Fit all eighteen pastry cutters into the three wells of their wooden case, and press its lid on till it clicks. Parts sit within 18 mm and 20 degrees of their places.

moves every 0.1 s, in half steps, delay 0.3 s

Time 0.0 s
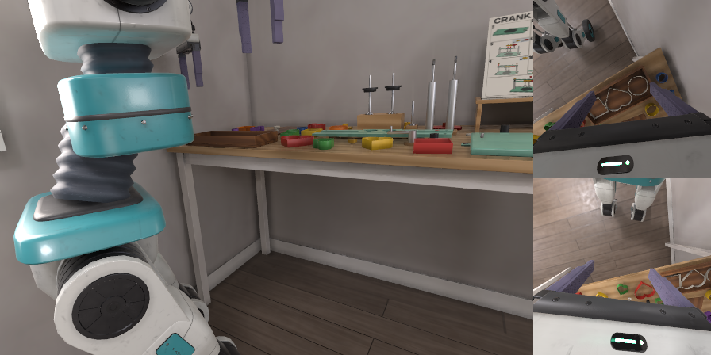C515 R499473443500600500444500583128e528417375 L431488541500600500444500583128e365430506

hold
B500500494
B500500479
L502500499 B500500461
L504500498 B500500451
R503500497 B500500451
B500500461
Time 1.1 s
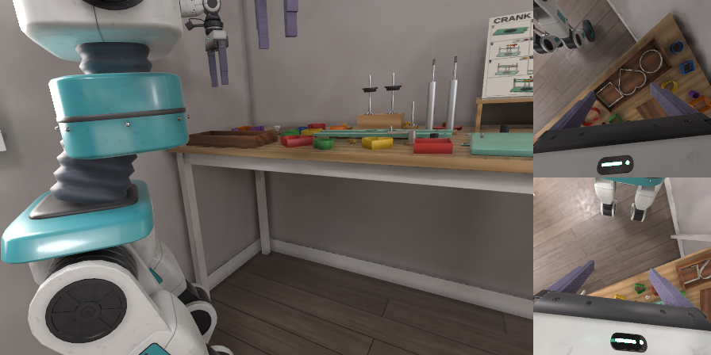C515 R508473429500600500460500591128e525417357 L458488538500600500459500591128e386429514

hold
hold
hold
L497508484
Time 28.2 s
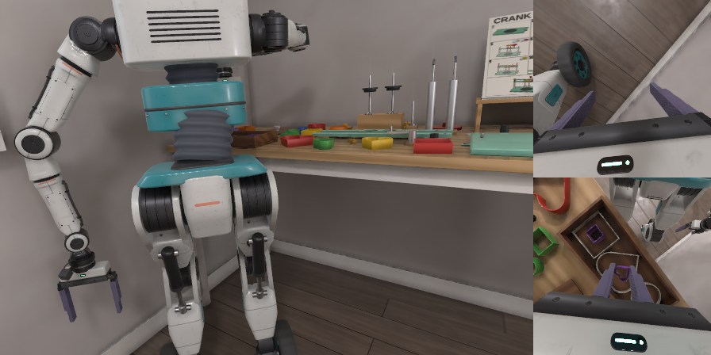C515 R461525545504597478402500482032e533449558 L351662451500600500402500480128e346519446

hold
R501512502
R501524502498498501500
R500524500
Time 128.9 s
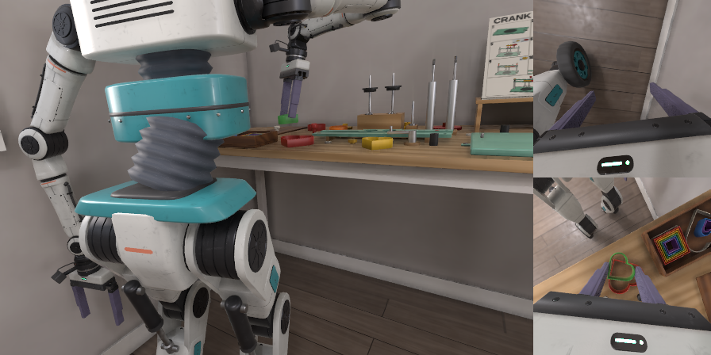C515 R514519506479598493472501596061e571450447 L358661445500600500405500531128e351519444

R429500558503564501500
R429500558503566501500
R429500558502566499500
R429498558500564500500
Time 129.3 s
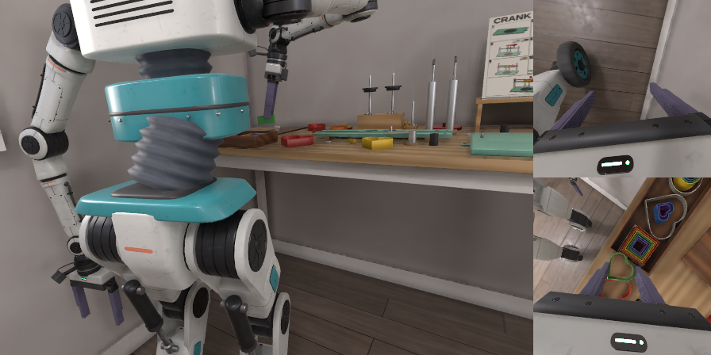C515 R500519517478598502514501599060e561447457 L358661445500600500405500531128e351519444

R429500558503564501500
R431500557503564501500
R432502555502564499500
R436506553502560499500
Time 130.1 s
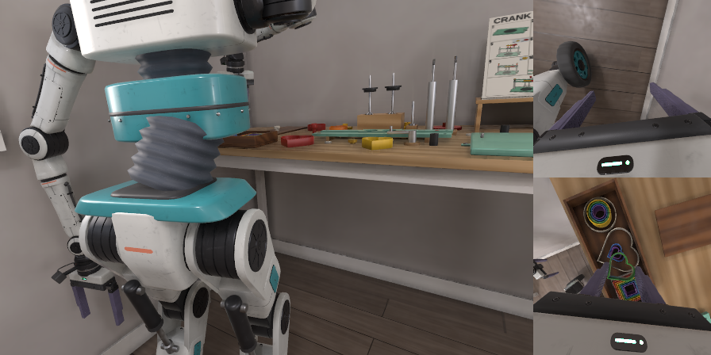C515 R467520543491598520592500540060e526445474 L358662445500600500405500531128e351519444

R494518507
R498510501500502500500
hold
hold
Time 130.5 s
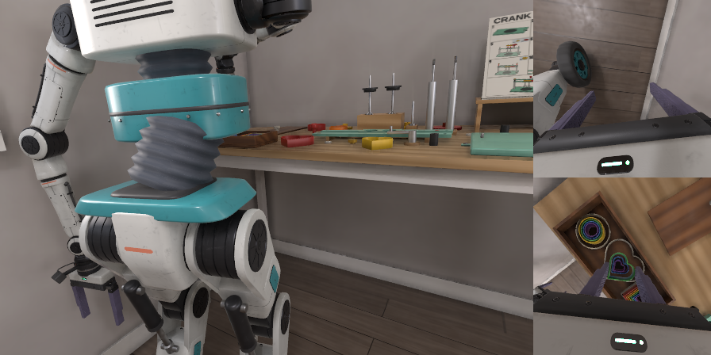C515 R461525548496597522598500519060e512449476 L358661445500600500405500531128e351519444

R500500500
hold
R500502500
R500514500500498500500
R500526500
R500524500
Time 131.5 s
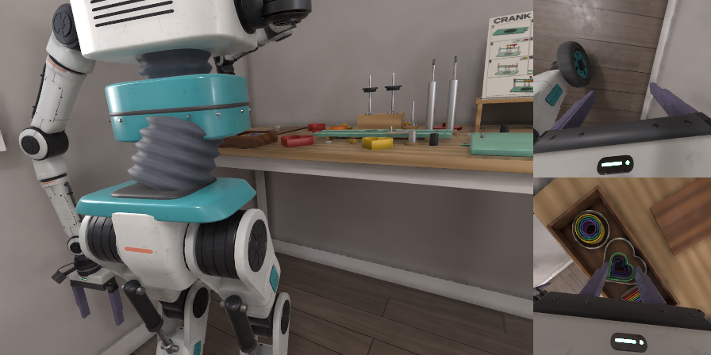C515 R461529548496598522598500520060e511452476 L358662445500600500405500531128e351519444

R500520500
R500516500
R500512500
hold
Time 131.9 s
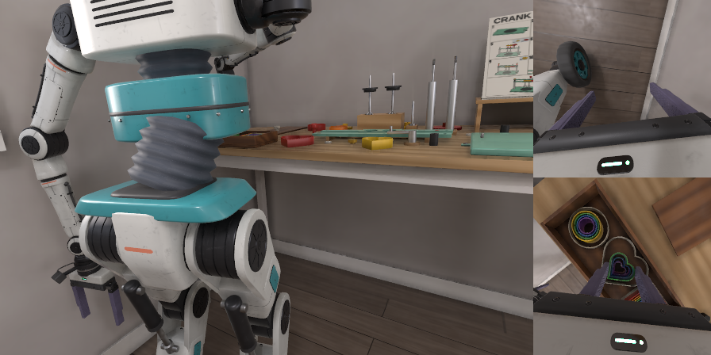C515 R461534548496597522598500520060e511454476 L358661445500600500405500531128e351519444

hold
hold
R500502500500500500510
hold
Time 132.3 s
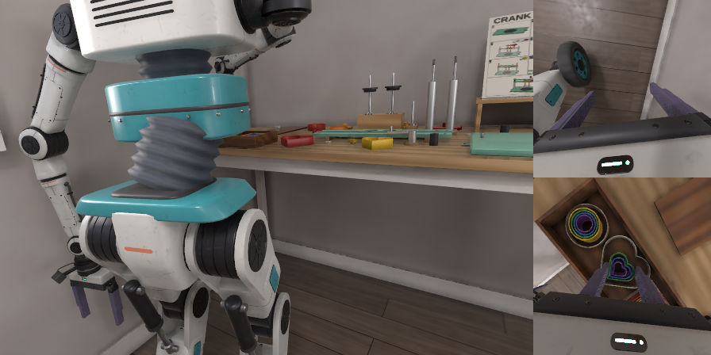C515 R461537548496597522598500520060e511456476 L358661445500600500405500531128e351519444

hold
hold
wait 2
R500496500
R500482500
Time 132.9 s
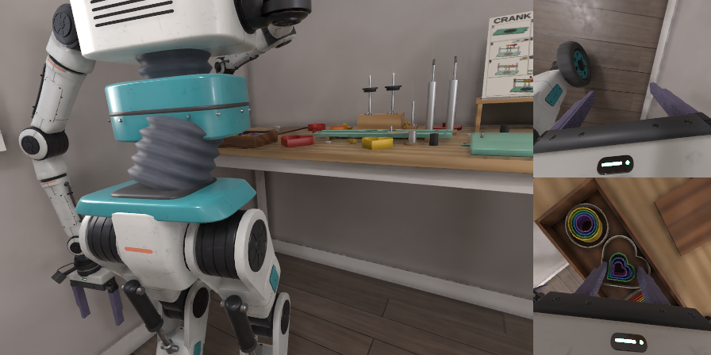C515 R461537548496597522598500520070e511456476 L358662445500600500405500531128e351519444

R504464498500498500512
R517448489498490501500
R535442474498482501500
R559456460497476499500
R576476448495470498500e597466478
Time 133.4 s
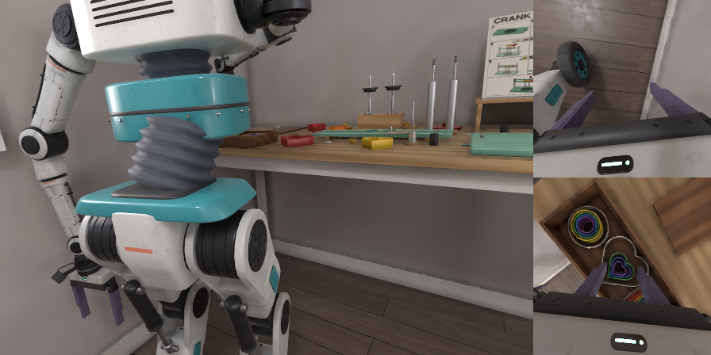C515 R462533548496597522598500521070e512453476 L358662445500600500405500531128e351519444

R584492443493468499500
R586500442493468499500
R586502442495466498500
R585500440494466496500
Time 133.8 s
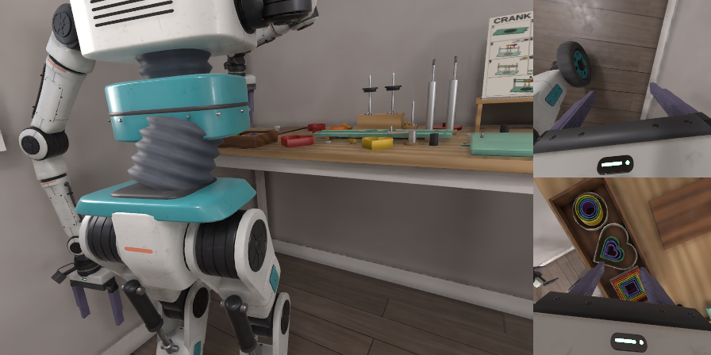C515 R473524540493598519593500537082e530445473 L358662445500600500405500531128e351519444

R587500439494466496500
R588502441494466496500
R588502441494468496500
R588502441494468496500
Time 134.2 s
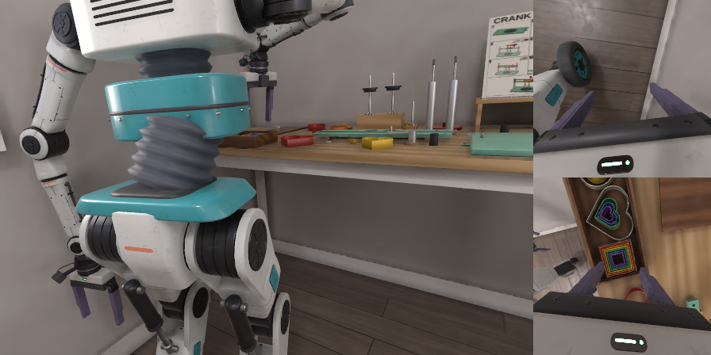C515 R492523527490599514581500559082e550443464 L358662445500600500405500531128e352519444

R588502441496466495500e559498438
R588500441496466495500e553496436
R586500442496468495500
R586502442496468495500
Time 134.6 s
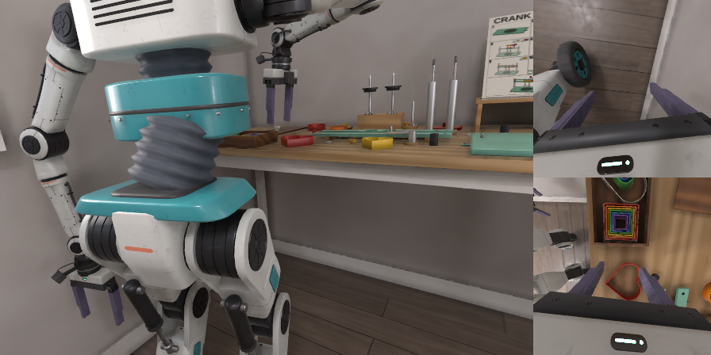C515 R511523514490599509563500578082e566444452 L358662445500600500405500531128e352519444

R589502443496468495500
R589500443496468495500
R587500444498468494500
R587500444498466494500
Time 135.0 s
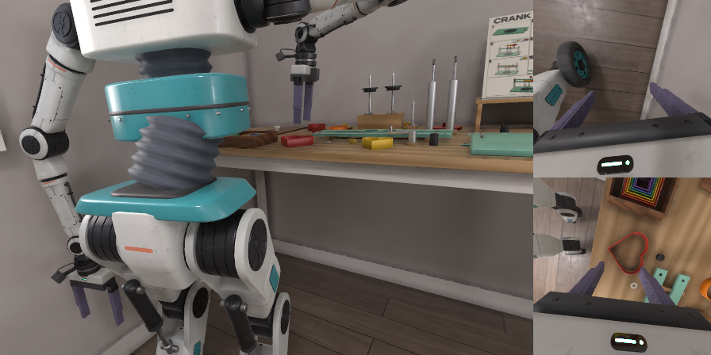C515 R530524501491600504541500591082e578444437 L358661445500600500405500531128e352519444

R587500444498466494500e522506428
R587502444498468494500e517504428
R585504444500468494500
R581508446500470494500
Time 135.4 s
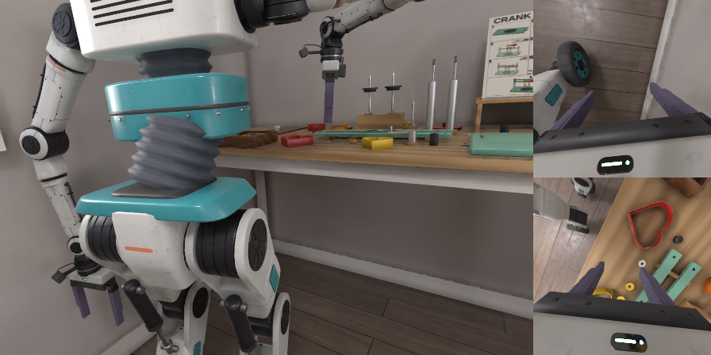C515 R550524489494600501517500598082e585447420 L358662445500600500405500531128e352519444

R570514455498474494500
R555520466498478496500
R536524478498486496500
R519524488499492498500
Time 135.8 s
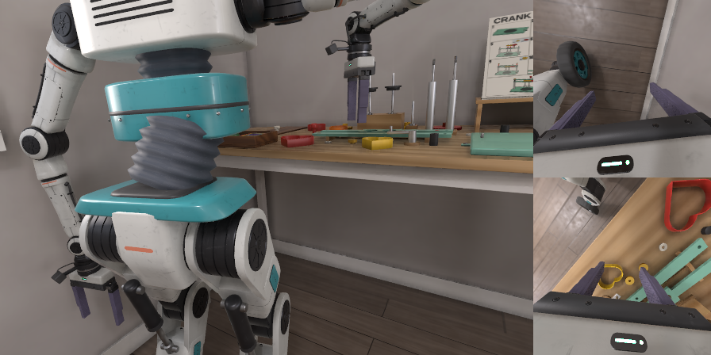C515 R569524476498600500493499600082e589450404 L358661445500600500405500531128e352519444

R509516496
R502508499
hold
hold
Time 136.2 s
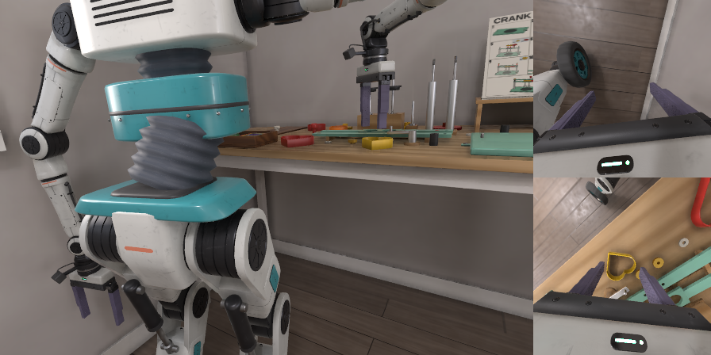C515 R577529471499600500481500598082e589452398 L358661445500600500405500531128e352519444

R500500500
hold
R500502500502500499503
R497510499
R497518499501500497500
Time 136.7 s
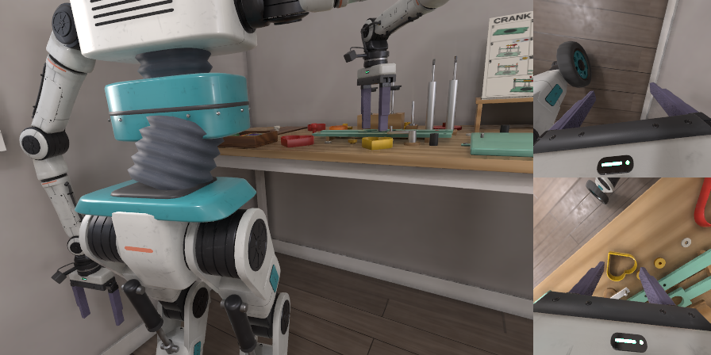C515 R578530471499600499481500598082e589452398 L358661445500600500405500531128e352519444

R500524500
R500528500
R500528500
R500524500
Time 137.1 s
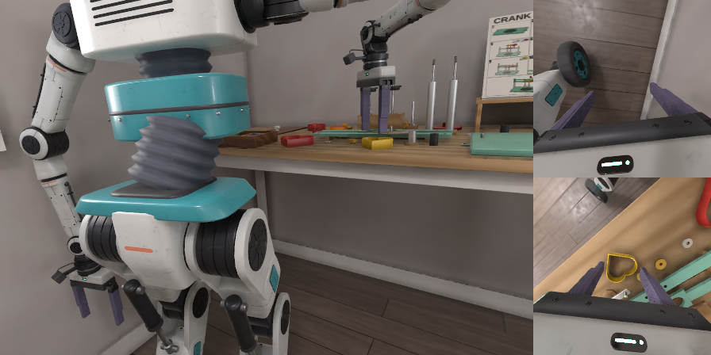C515 R577532471501600500481500598085e589453397 L358661445500600500405500531128e352519444

R500518500
R500512500
R500506500
hold
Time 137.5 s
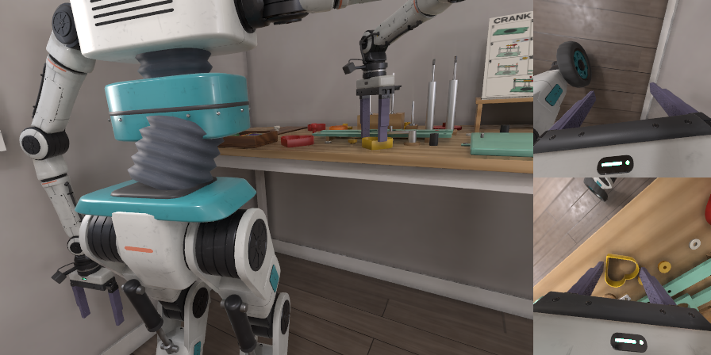C515 R577538471501600500481500598085e589454398 L358661445500600500405500531128e352519444

hold
R500500500500500500486
hold
hold
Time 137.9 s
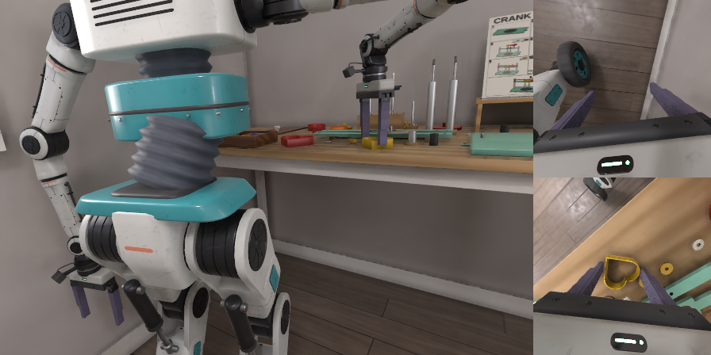C515 R577540471501600500481500598085e589454399 L358661445500600500405500531128e352519444

hold
hold
hold
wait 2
R500484500
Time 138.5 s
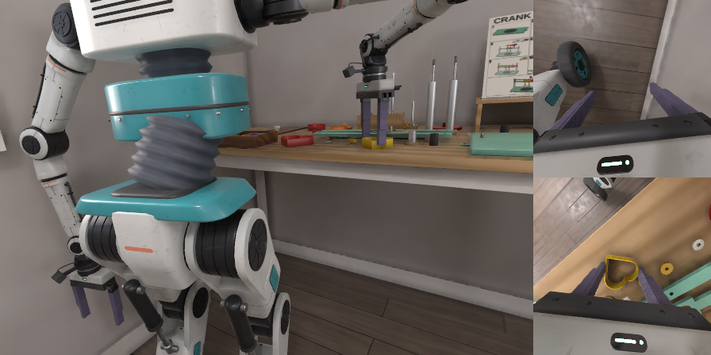C515 R577540471501600500481500598075e589454399 L358661445500600500405500531128e352519444

R498464501
R488440503500502500500
R474428506e499480503
R451434512498504501500e499476518
R425448517498506501500e498476536
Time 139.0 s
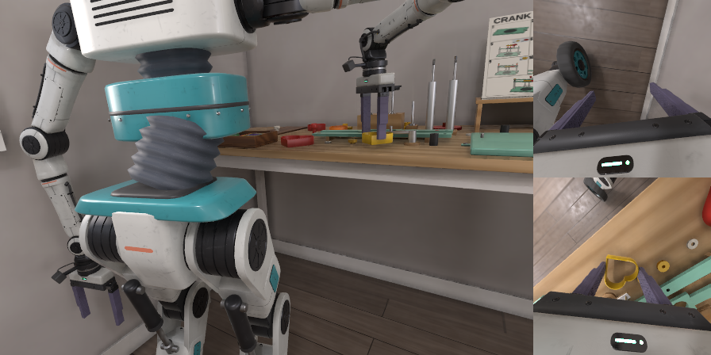C515 R577535471501600501481500598075e589454398 L358661445500600500405500531128e352519444

R410466523500506500500e495478550
R404482523501506502500e491476560
R402494524499506503500
R400498525499506503500
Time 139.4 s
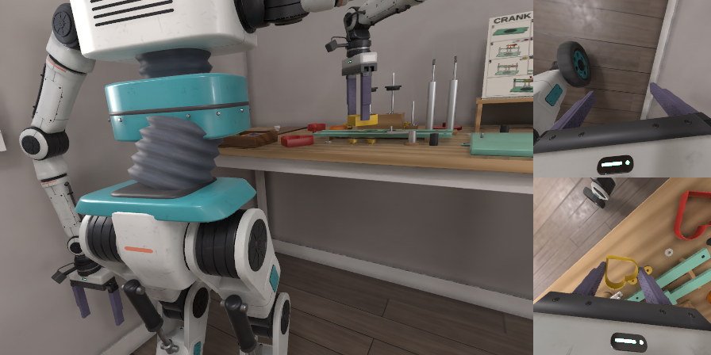C515 R564521474501600501485500599075e589449402 L358661445500600500405500531128e352519444

R399500523501506502500
R400500525501506502500
R400500525501506502500
R400500525501506502500e458480581
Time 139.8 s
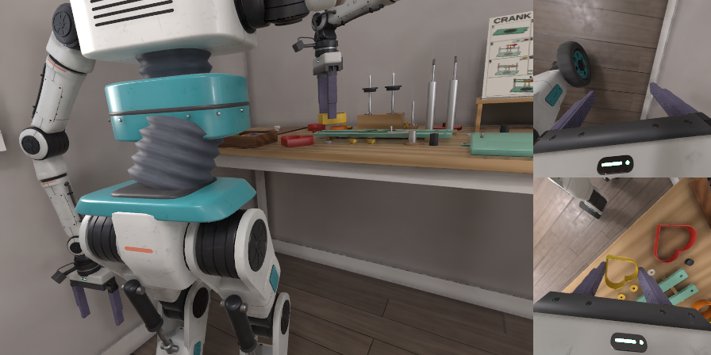C515 R542520479501600500489501599075e586444417 L358661445500600500405500531128e351519444

R401500522501506502500
R402500524501506502500
R400500525501506502500
R400500525501506502500
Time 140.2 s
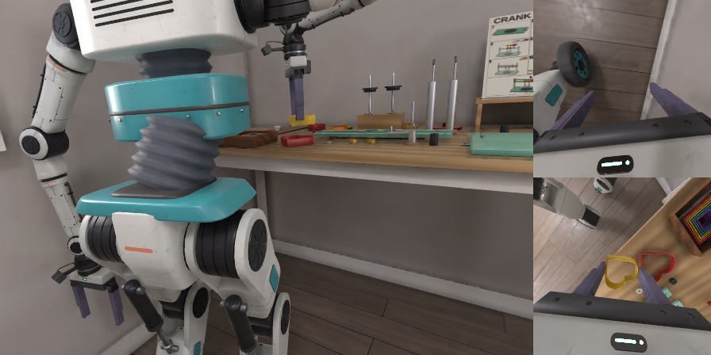C515 R520520485501600500494500600075e578441435 L358662445500600500405500531128e351519444

R402500524501506502500
R402498524501506502500e424490561
R402498524501506502500
R408500524503506501500
